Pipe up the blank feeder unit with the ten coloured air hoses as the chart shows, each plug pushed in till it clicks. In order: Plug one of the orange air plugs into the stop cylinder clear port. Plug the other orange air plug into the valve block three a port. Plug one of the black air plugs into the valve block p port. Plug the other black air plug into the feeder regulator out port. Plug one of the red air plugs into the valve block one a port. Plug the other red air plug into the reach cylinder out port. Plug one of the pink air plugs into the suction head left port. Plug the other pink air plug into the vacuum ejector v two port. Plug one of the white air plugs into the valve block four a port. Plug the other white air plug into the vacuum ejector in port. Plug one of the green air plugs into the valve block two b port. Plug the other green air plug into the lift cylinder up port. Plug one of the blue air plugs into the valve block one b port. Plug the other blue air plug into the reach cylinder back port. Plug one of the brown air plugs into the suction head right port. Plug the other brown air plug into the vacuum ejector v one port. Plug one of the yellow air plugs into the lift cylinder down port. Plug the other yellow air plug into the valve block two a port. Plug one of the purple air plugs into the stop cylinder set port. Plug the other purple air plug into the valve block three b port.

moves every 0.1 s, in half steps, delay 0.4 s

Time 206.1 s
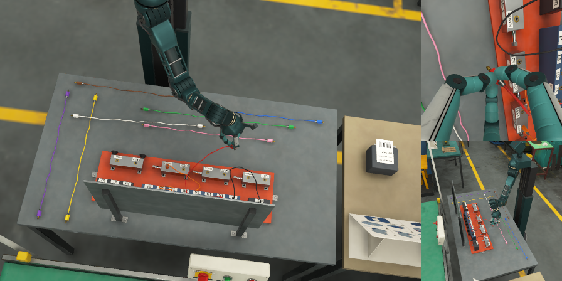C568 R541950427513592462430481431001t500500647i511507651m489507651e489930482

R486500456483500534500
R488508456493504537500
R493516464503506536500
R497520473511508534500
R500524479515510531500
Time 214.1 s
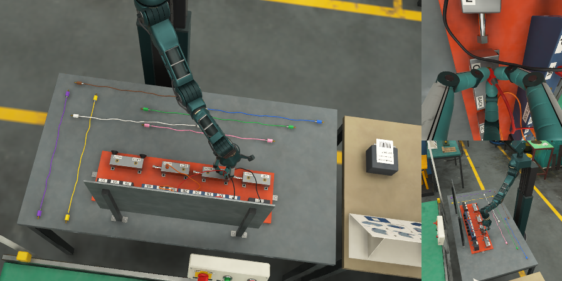C568 R534970404493594467440470426008t500488651i511506651m489506651e494912465

R497512496
R497506496
R497500496
R499496497
R498494499
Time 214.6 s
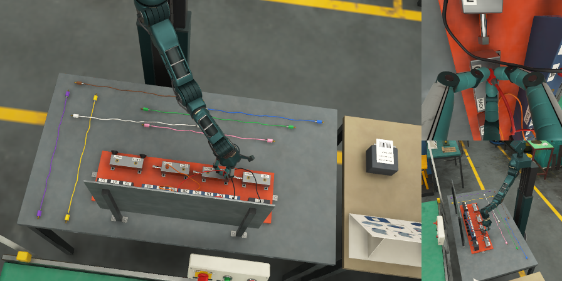C568 R534971404493594467440470425008t500488651i511506651m489506651e494912465

hold
hold
R499502497
R499506497m529483477
R498508499t500517491i480488486m521488485
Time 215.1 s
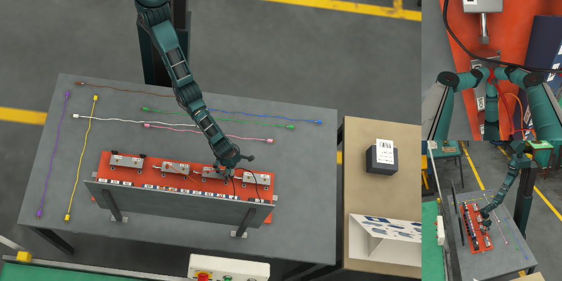C568 R534971404493595468441470425008t500488651i511506651m489506652e494913466

Rt500503497i494497496m506497495
Rt500493501i506503501m494503501
Rt500491501i507504501m493504501
R498506499t500491502i508505502m492504502
Rt500491502i504503501m496503501
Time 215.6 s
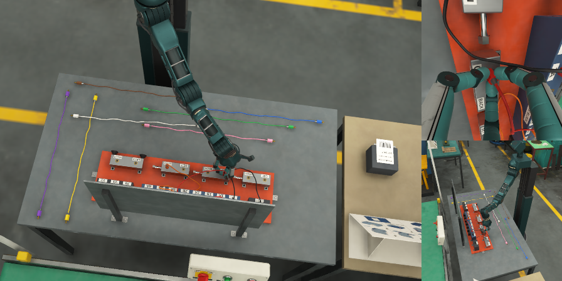C568 R534971404493594468440470426009t500487652i511507651m489507651e494913466

Rt500491502m499501500
Rt500492503
Rt500492503i499500500
Rt500492504
Rt500491504
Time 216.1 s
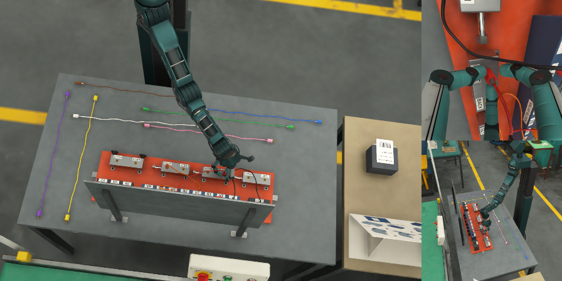C568 R534971403493594467440470426024t500481651i519511652m482511652e494913466

hold
R501506503t500488503i502501500m498501500
R503488511t500487503
R504466518t500487503
R505438524t500497501
R506418526497500498500t500506499
R504428525485500490500t500508498
R500446521475500484500
R497452517470498479500t500503499
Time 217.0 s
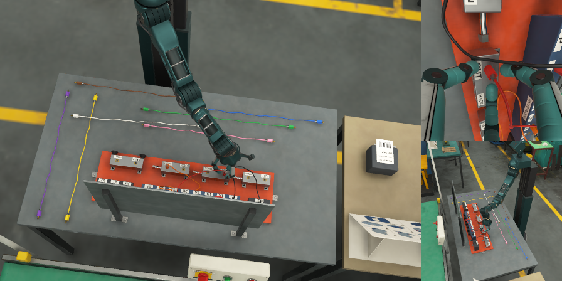C568 R534966405493594468440470425035t500468654i520511652m480512652e494915467

R498450515469494478500
R499448513471488477500
R505446516473484478500
R515456531477478480500
R530472549485472482500
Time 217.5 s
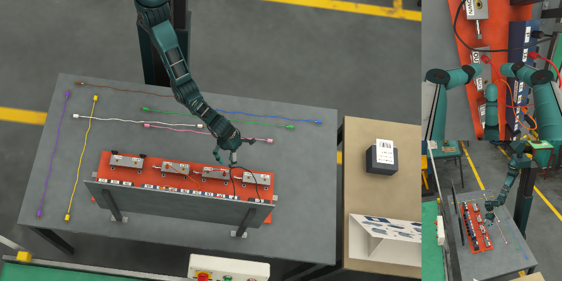C568 R535948411506587450437465431030t500476653i520512652m480512652e489925477

R541496557492466486500
R547518560498462492500
R546532558500460496500
R543536554500460496500
R541538550500460496500
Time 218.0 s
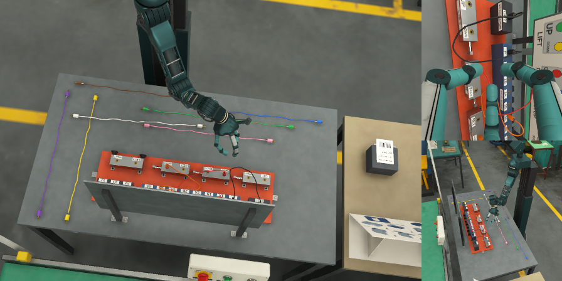C568 R540937419532572438444462426030t500476652i520512652m480512652e485932485

R540538547499462497500
R537538544499462497500
R538542542500460496500
R536546538502460497500
R534550533502460497500
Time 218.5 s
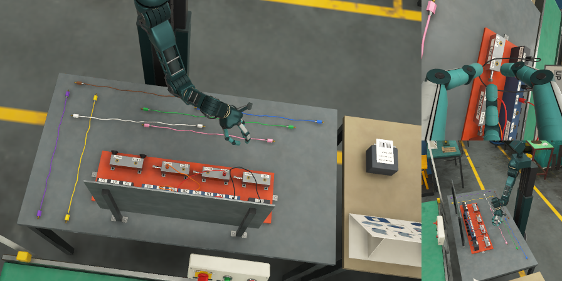C568 R553946434555569454473463411030t500476652i520512652m480512652e484936490

R532556520502462497500
R531564510501464494500
R531572501499466490500
R531576497495472488500
R529562498496484491500
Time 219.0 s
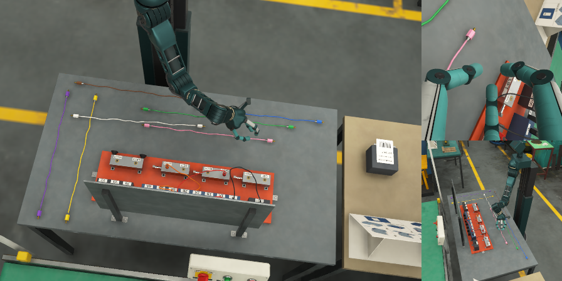C568 R563958445570567477505464407030t500476652i520512652m480512652e486935490

R523542499
R512520500
hold
R500500500
hold
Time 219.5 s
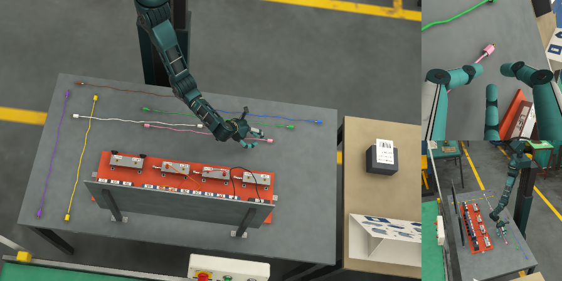C568 R571974445579561494523461411030t500476652i520512652m480512652e489931486

hold
R519500506
R537502511500502500500
R548506513499504502500
R548512513499504502500
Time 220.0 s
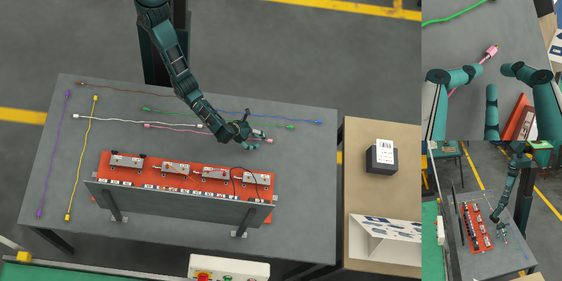C568 R573977445579561493523461411030t500476652i520512652m480512652e490930485

R539516508
R526518503
R513516501
R507512499
hold
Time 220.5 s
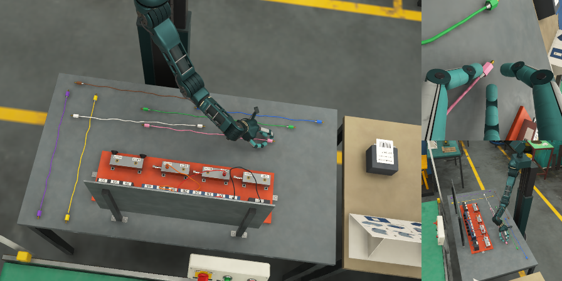C568 R584980448578562491522461411030t500476652i520512652m480512652e497927484

R500504500
hold
Rt500504501i496497500m504498500
hold
Rt500504500i496497500m504498500
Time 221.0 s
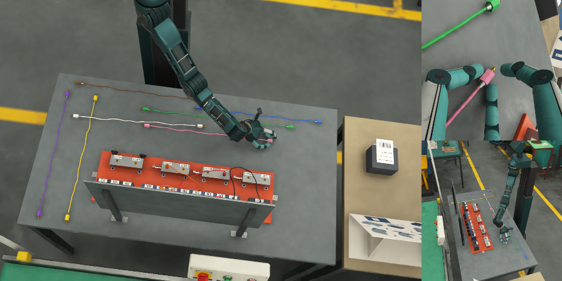C568 R586982448578561492521460411029t500478652i520512652m480512652e500924483

Rt500505500i495497500m504498500
Rt500505500m504498500
Rt500499500i495497500m501500500
Rt500499500i495497500
Rt500506498i494497497m507496497
Rt500517493i484491489m519489490
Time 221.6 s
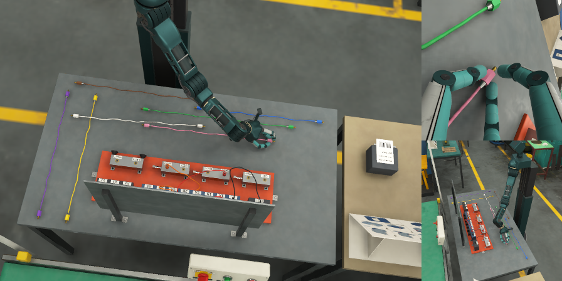C568 R586982448578562492522461411019t500483652i515509653m484509652e500924483

Rt500525486i476486480m529483480
Rt500525485i478487481m530482477
Rt500524485i483490485
Ri483490486
hold
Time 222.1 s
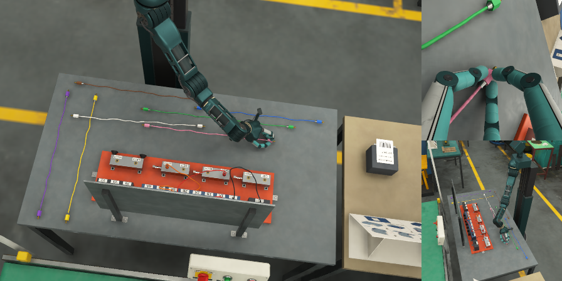C568 R586982448578562491522460411008t500486652i505503649m486508652e500924483

Rt500523486
R497494501
R492476498
R484450496
R475430495t500518490i490494492m521487485
R470414497497498505500t500517491m521488486
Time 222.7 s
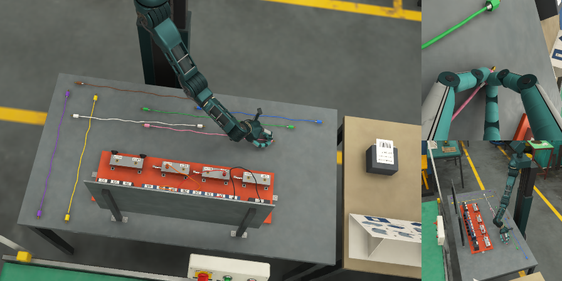C568 R586982448578562491521460411000t500489651i500500646m488507651e500924483

R463404497491496511500t500520489i488493490m523486483
R461406496484498507500t500522487i485491487m526484480
R460418498477506496500t500523486i484491486m527484478
R458430497471512486500t500524486m528483478
R450434495469514483500i483490486m528483478
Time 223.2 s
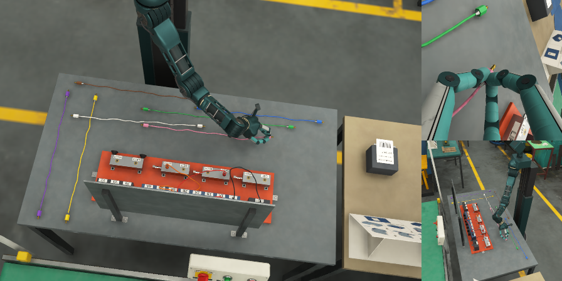C568 R580965447576564491523460412000t500488651i500500646m489506652e495928485

R440442489466512483500
R432452483464510487500
R427464475463508493500
R424476472463508500500t500522487i485491487m526484479
R424486472462506506500t500521487i486492487m525484480
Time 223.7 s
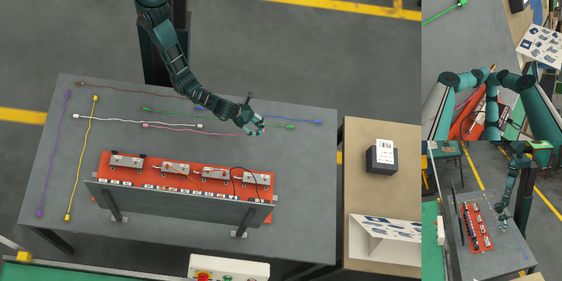C568 R568944446579554470513438422000t500489652i499500646m489506652e486936493

R427494475464506512500
R430496477464506515500t500521488i487492488m524485481
R432498478465504517500
R435498482467504523500
R437498486470504525500t500518490i489494491m522486484
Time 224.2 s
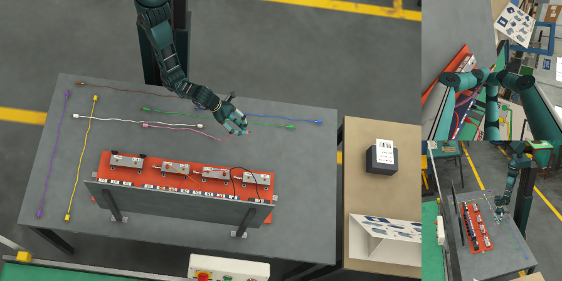C568 R547937438577539449508415447000t500489652i499500646m489506652e475942501

R441498488472504526500t500519489i488493490m523485483
R441498490473504528500t500518490i490494491m521486484
R445496492475504529500t500514492i494496495m517489488
R447498493476504530500t500515492i493496494m518488487
R448498494478504531500t500518490i490494492m521487485
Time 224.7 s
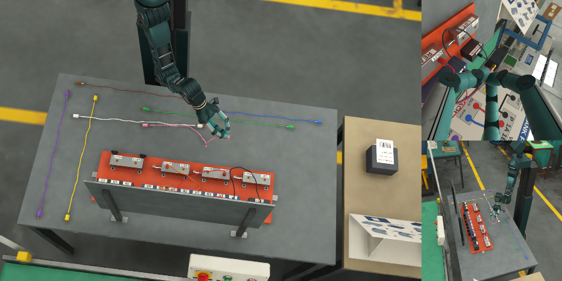C568 R531936434569535437522407472000t500489652i499500646m489506652e470944506

R447498496481504535500t500520488i487492489m524485482
R449498497482504536500t500519489i488493490m522486483
R451498498485504535500t500516492i492495494m518488487
R451498498487506536500t500518490i490494491m521486484
R449498497489506537500t500515492i493496495m517488488
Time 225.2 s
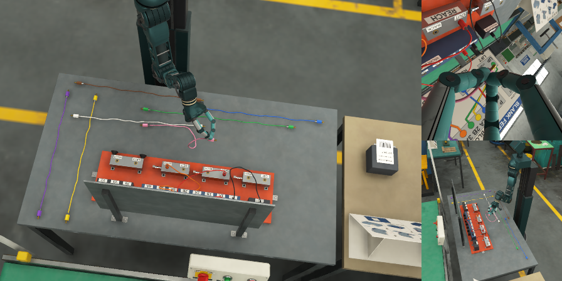C568 R514935431556537426549413494000t500489652i500500646m489506652e467946512

R449498497490506538500t500517491i491495493m519487486
R449496497495506538500t500515492i492496494m518488487
R448496499497506537500t500517491i491495493m519487486
R446498498499506538500t500519490i489494491m521485484
R443500496502508538500t500521488i487492489m524484481
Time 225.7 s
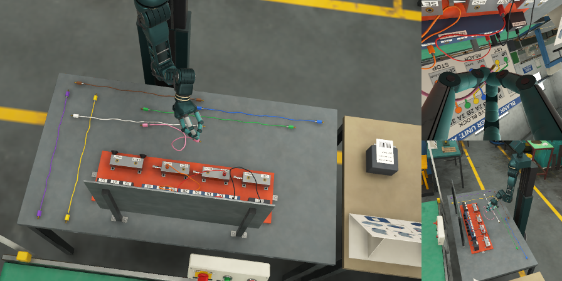C568 R500935430540544420576434501000t500488652i500500646m489506652e466946515

R440500492506508538500t500520488m524484481
R437500490509508537500m524484481
R434500486515510536500m524484482
R430502482518512533500m523484482
R427504475522512531500m523484482
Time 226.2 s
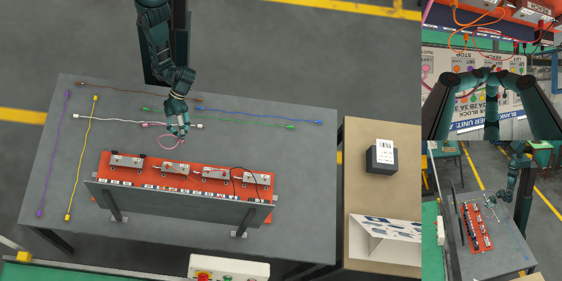C568 R485935429518554418593465497000t500489652i499500646m489506652e466946513

R426508468527512526500m523484482
R427512459530512521500t501520489m523484482
R428516449529510518500m523484482
R431522439528510516500m523484482
R435532432518506517500i487493490m523484482
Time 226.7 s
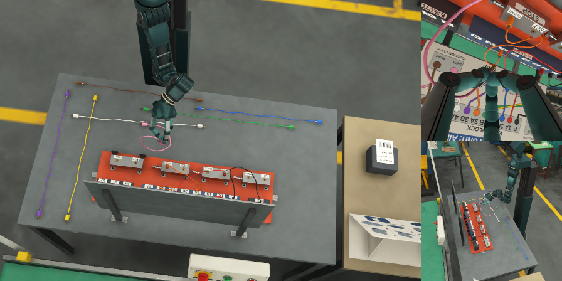C568 R465936425492569428599496486000t500489652i499500646m489506652e468943503

R438544431503498520500t501520489m523484482
R449560460491492520500t501519489i488493490m523484482
R470576509489490517500t501519489m522484483
R491578545490492513500i489493491m522484484
R506570558t501519490m522484484
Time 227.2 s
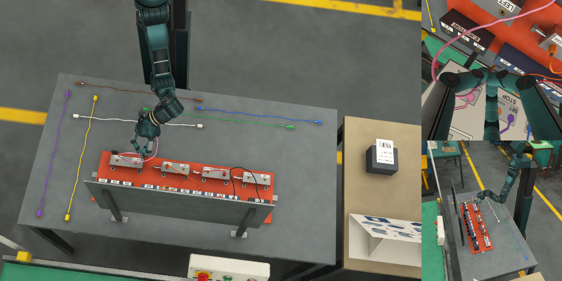C568 R446943410475580446597516480000t500489652i499500646m489506652e466939489

R510556549t501513493i495497496m515488489
R508546527t501513494m514488490
R503532511t501510495i498499499m511490492
R501516503t501508496i501500500m508492494
Rt501508496m508492494
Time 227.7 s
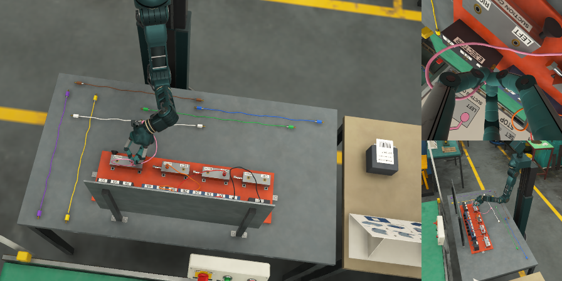C568 R440959414470574440595526484000t500489652i499500646m489506652e463945506

Rt501508496i501500500m508492494
Rt501508496m508491494
R500500500499502502500t501509496i499500500m509491494
R502506501497504505500t501509496m509491493
R503510502t501509496m509491493
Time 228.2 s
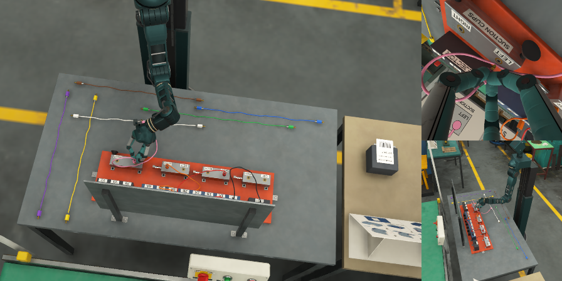C568 R441966417470574440595526484000t500488652i501500647m489507653e462946512

R503510502t501509496m509491494
R502508501t501509496m509491494
R500508500t501508496m509491494
R500508500t501508496m508491494
R500506500t501508496m508491494
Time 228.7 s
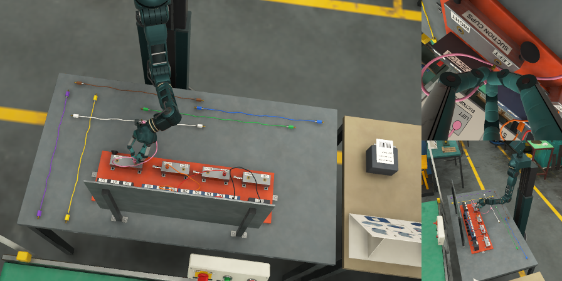C568 R442968418467572439594528482001t500488652i501500647m489507652e462946512

R500504500t501508496m508491494
Rt501508496m508491494
Rt501508496m508491494
Rt501508496m508491494
Rt501508496m508491494
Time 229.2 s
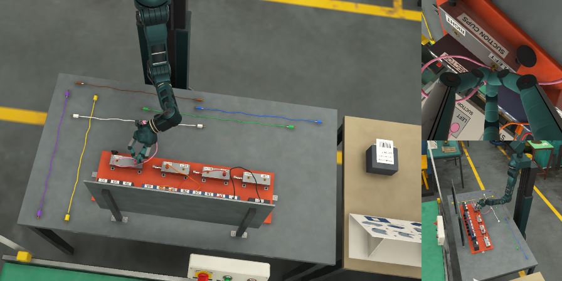C568 R442970418467572439594528482001t500488653i501500647m489507652e462946513

Rt501508496m508491494
Rt501508496m508491494
R500504500t501508496m508491494
R498506499t501508496m508491494
R498510499t501509496m509490494
R498512499t501511495i497498498m511489492
R498512499502500501500t501513493i494497496m514487490
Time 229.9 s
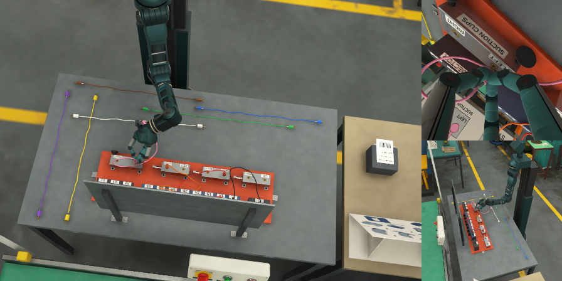C568 R442970418467572439594528482001t500488652i501500647m489507652e462946513

Rt501514493i493496495m516486489
R500506500t501516492i491495494m517485487
R500498500t501517491i489494492m519484485
R500498500t501517491i490494492m519484485
R500498500t501515493i493496495m516486488
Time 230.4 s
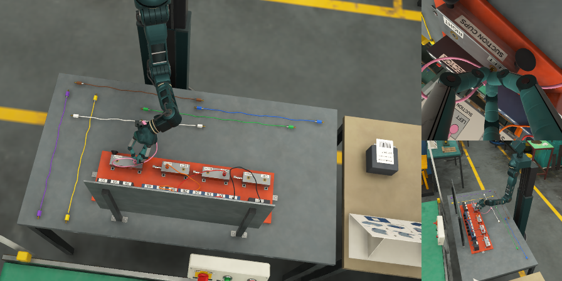C568 R441971418467572439594529482000t500489652i500500647m489506652e462946513

Rt501509496i499499499m509489493
Rt501507497i501501501m507491495
Rt501507497m506491495
Rt501508496i501501501m506491495
Rt501508497m505492496
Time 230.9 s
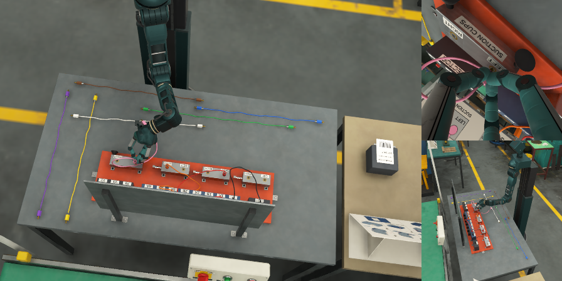C568 R442971418467572440594529482000t500489653i500500647m489507652e462946513

Rt501508497m505492496
R501504498t501507497i501501501m505492496
R499508497t501506497m505492496
R499510497t501506497m505492496
R498510499t501507496m506492495
R500506500t501508496i499500500m508491495
R500500500t501510495i498499498m510489493
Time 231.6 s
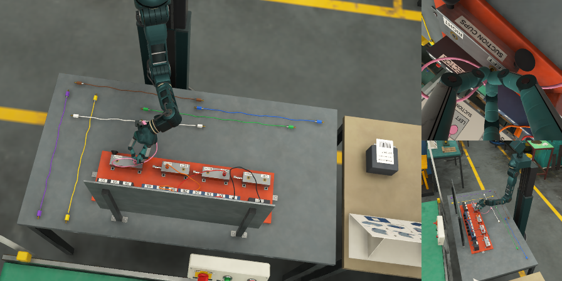C568 R442971418466572439594529482001t500489653i501501648m488507653e462946513

R500498500t501512494i494497496m513488491
R500498500t501511494i496498497m512488491
Rt501507497i501500501m506492495
Rt501506497i502501501m505492496
Rt501507497i501501501m505492496
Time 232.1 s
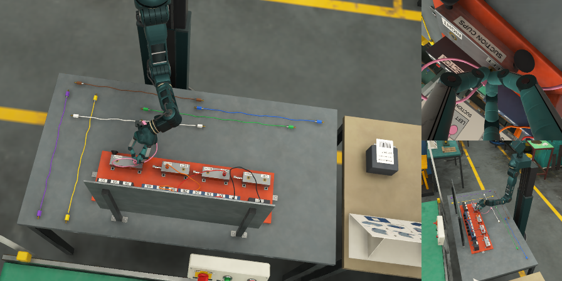C568 R442971418467572439594529482000t500489653i501501647m489507653e462946513

R501490498t501507497m505492496
R500474496t501507497m506492496
R499454486t501508496m507491495
R495438472t500509495i498499499m509495494
R493430455501502498500t500508497i499499500m508496496
R493424439504504493500t500507497m507496496
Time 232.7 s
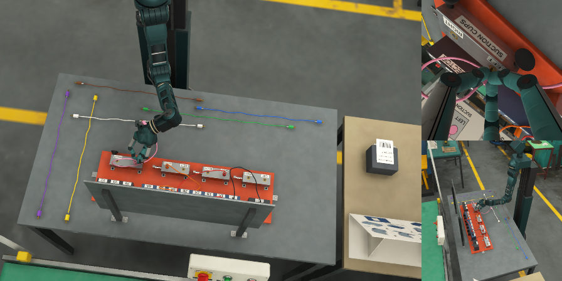C568 R442969418467573440594529482000t500488653i502501648m490506652e462946512

R506420453508508486500t500501500i506503504m500500501
R531420494510510483500t500500499
R552432538506506481500t500501500
R562448566496500482500t500501500i503502502m501499500
R565466573485496482500
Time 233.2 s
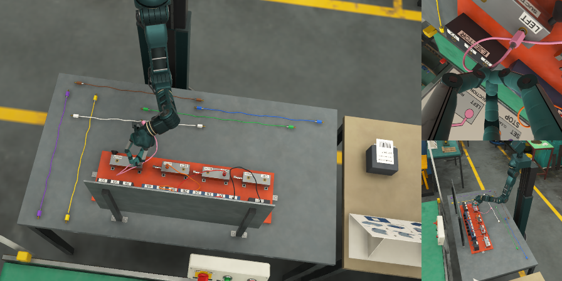C568 R441950407469576443595524480000t500490653i503502649m491505652e465941494

R567478565475492484500
R568484554470488481500
R570490543470488479500
R560494531477490480500
R532498516488494489500
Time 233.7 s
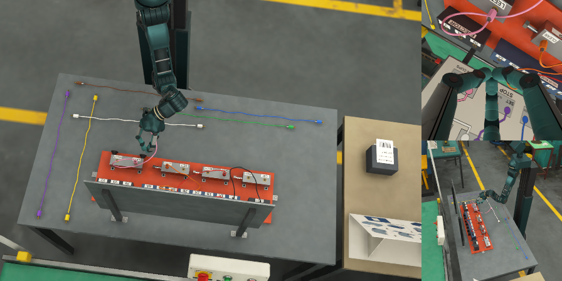C568 R457937420482575436598506480003t500490653i508505652m491505652e469942497

hold
hold
R481506494506500501500t500497500i503502500m497501500
R460510489513500505500t500491500i508504500m493504500
R444516485523500508500t500487500i511507500m489507500
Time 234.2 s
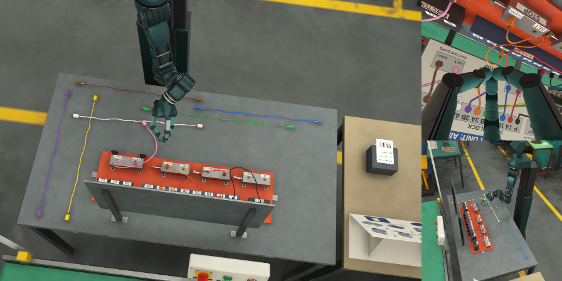C568 R469935427495564424599491487003t500490653i508505652m491505652e468945508

R437522481529500509500t500489500
R436526478534500510500
R440530480537500511500
R444538481537502511500
R450546479534502512500
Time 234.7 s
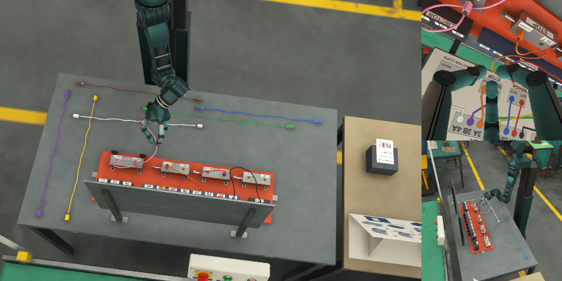C568 R460938425493573432599497486021t500480653i516509652m484509652e467944504

R461554480533500511500
R470558483529500509500
R482552488519500506500
R490542492510500506500
R497524496
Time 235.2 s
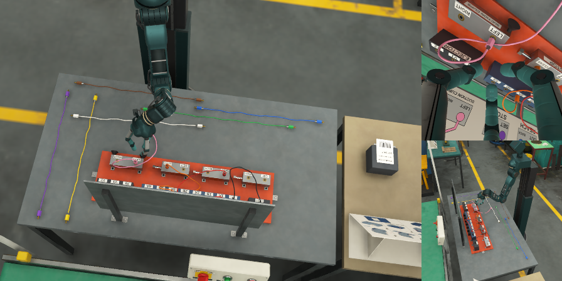C568 R445949420485590460599511487030t500476653i520512652m480512652e464940492

hold
hold
hold
R497512496t500503500i498499500m502499500
R495526493t500505498i494497498m506497498
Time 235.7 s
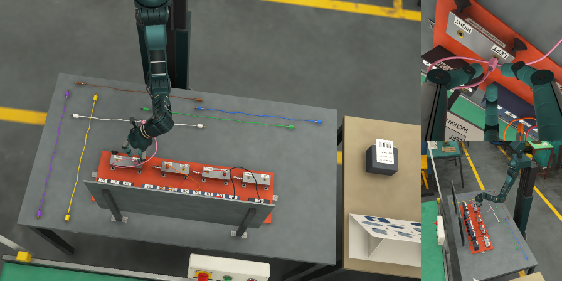C568 R442960418480594472598517489030t500476653i520512652m480512652e463939490

R493532492t500502500i498499500m502499500
R491532491t500505498i494496497m506496497
R493530492t500499501i501501501m499501501
R495526493
R498516495
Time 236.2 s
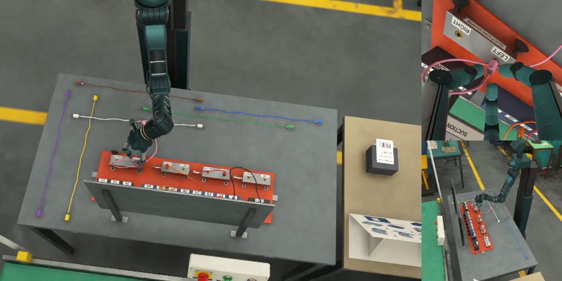C568 R441964416480594472598517489022t500480652i517510652m483510652e463940491

hold
hold
R500498500
hold
hold
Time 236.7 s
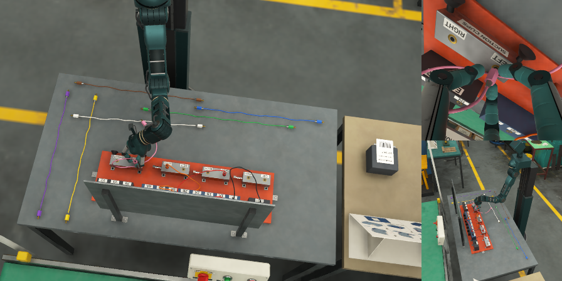C568 R440970415480594472598517489024t500479653i518510652m482510652e462940491

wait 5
R500498500t500503500i498499500m502499500
Rt500505500i496498500m504498500
Rt500505500
Rt500505500i496497500m504497500
Rt500505500i496497500m504497500
Rt500505500i496497500m504497500
Rt500504498i494497497m505497497
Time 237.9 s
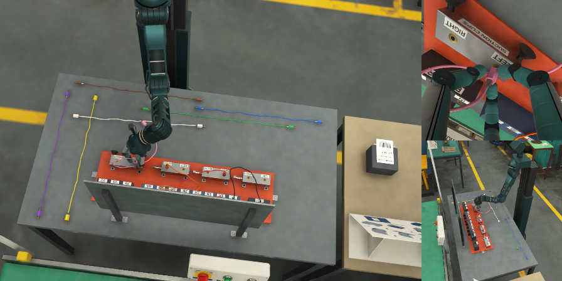C568 R440969415480594472598517489017t500483653i515509653m485509653e462940491

Rt500514492i483490489m517490489
Rt500522486i473484479m527484479
Rt500524484i470483476m530483476
hold
R498502499501500498500
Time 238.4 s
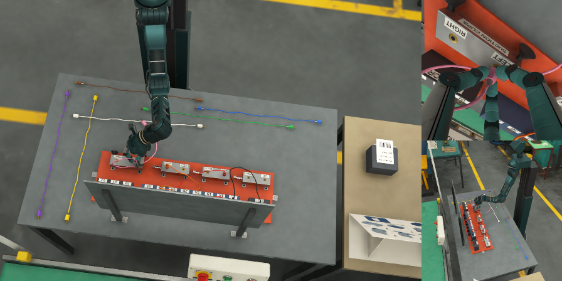C568 R440969415480594472598517489010t500487653i512507653m488507652e462940491

R497506496504500497500
R497510496t500523486
R497514496
R497518496
R496520495
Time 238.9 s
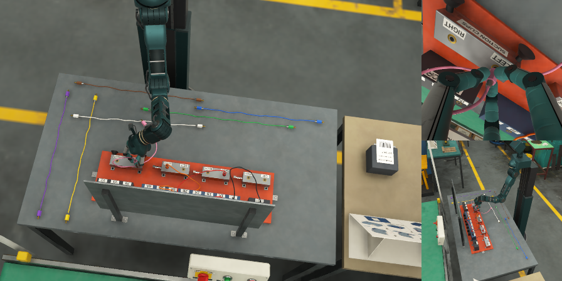C568 R440970415481595473598516489008t500488651i511506652m489506652e462940490

R496524495
R496526495
R497524494504500497500
R495518493505500496500
R496520495499500502500
